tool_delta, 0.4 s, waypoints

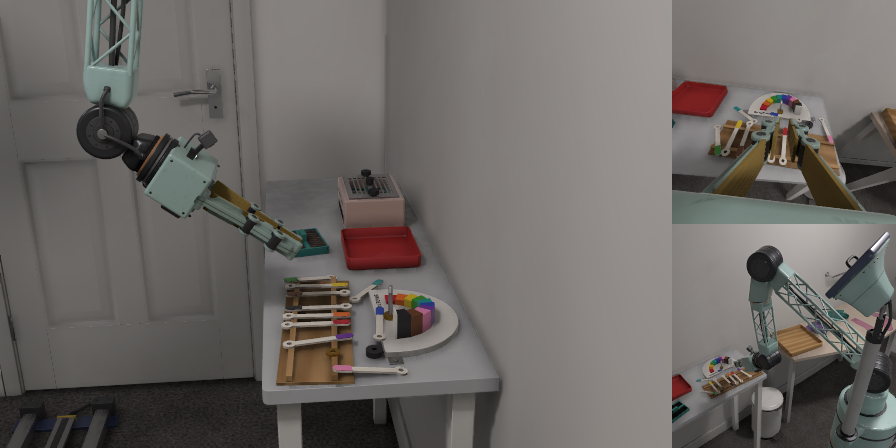R -94 482 1209, 80 60 3, 5 0 -100, 17. Base. Camera 649, -1 35 94, 100 2 0

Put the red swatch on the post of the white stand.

R415514567501499500500 B500500500
